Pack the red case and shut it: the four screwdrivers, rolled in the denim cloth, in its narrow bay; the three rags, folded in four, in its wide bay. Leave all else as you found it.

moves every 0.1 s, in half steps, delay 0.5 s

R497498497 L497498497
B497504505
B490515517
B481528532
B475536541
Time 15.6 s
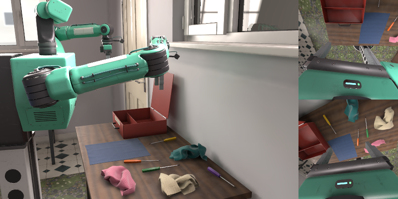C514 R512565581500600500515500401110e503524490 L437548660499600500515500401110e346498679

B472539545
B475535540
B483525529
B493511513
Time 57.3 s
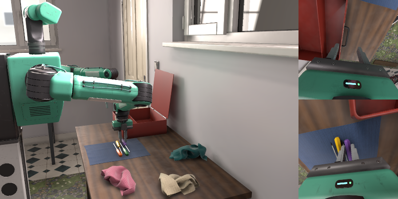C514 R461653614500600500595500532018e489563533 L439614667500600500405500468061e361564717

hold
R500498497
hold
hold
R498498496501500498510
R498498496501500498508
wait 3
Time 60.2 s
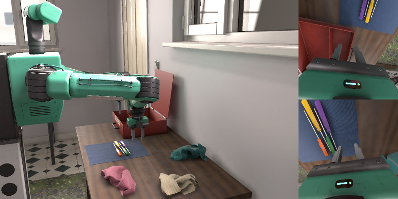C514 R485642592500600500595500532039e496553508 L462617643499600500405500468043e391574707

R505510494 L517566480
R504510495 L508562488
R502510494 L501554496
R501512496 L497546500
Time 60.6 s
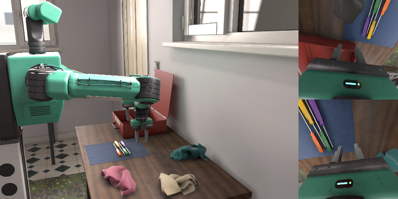C514 R489643588500600500595500532039e496552503 L474625629500600500405500468043e408580696

R501514496 L497540500
R500514497 L498534499
R500512497 L498528499
R498506499 L500514500
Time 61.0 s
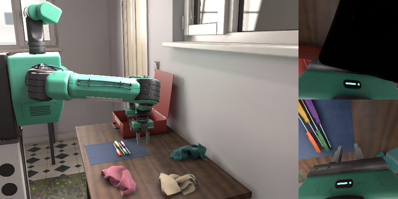C514 R491646587500600500595500532039e496554502 L478639625500600500405500468040e411587690

hold
hold
hold
R497510497 L491508498
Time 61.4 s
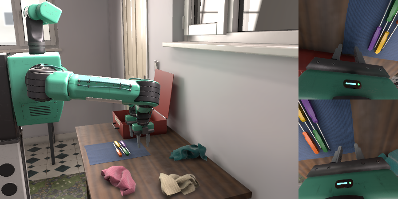C514 R491649586500600500595500532039e496556502 L478648625500600500405500468040e409591689

R496520499 L485518496
R496522499 L488520495
R496518499 L493518496
R497514497 L496514499
R498510499 L498510499
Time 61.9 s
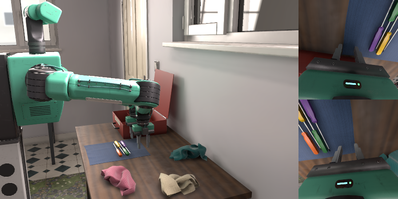C514 R491650586500600500595500532039e496556502 L478650625500600500405500468040e409592689

R498506499 L498506499
R498502499 L497504497
R498500499
hold
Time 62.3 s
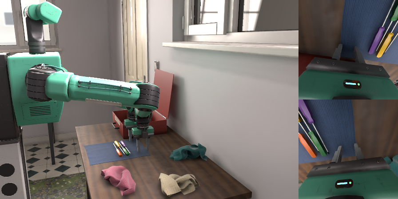C514 R490655586500600500595500532039e495559503 L475655625500600500405500468040e407594688

hold
hold
hold
R498502499
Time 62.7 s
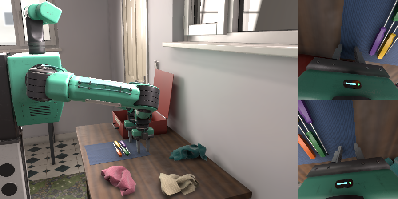C514 R490656586500600500595500532039e495561503 L476656625500600500405500468040e407595688

hold
R498504499
Re500498506
L498502499
hold
R498502499499500502496 L498502499502500501495
R496502499 L496502499
R493504496500500500494 L491502498500500500493
R491504495
